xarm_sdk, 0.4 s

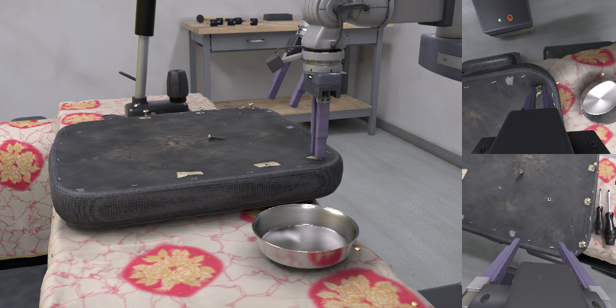R 596 -55 117, 46 10 -88, 21 -98 0, 80. L 638 228 89, 1 1 -100, 10 99 1, 12. Camera 1019 1029 378, -25 -91 -32, -96 27 -1
right.set_servo_cartesian([595.8, -54.8, 117.1, 180.0, -27.9, 12.1])
right.set_gripper_position(850)
left.set_servo_cartesian([638.0, 228.0, 89.3, 179.7, 0.3, 174.0])
left.set_gripper_position(123)

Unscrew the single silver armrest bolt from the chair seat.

right.set_servo_cartesian([596.3, -54.6, 117.0, 180.0, -27.9, 12.1])
left.set_servo_cartesian([638.1, 228.1, 89.3, 179.8, 0.0, 149.0])
left.set_gripper_position(282)
